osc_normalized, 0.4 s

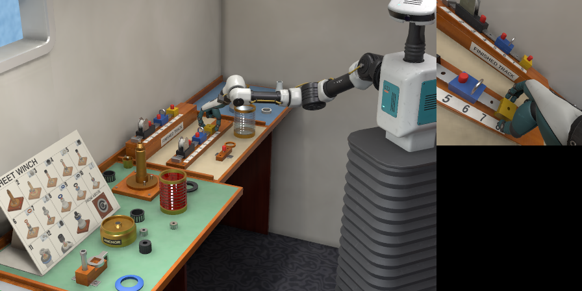R 462 -672 45, 3 -1 -100, 67 -74 3, 47, tips 15 16 124, 24 78 126, 6 78 125, -10 40 62, -21 39 57. Base. Camera 1386 1656 1113, -35 -84 -42, -92 38 0

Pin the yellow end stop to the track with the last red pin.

[0.025, 0.274, 0.349, 0.001, 0.006, 0.013, 0.04, 0.000, 0.000, 0.000, 0.000, 0.000, 0.000, 0.000, 0.000, 0.000, 0.001, -0.002, 0.017, -0.002, -0.001, 0.014, 0.000, 0.000, 0.000]
